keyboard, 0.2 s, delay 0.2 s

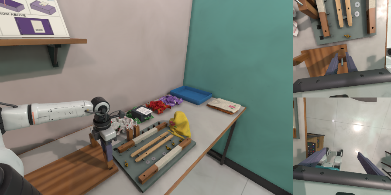R 356 192 27, 0 100 0, 66 0 -75, 128. L -179 502 463, 0 100 0, 65 0 -76, 27. Base. Head 49 24. Camera 608, 0 41 91, 100 0 0

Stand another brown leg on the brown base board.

L> f5 x26
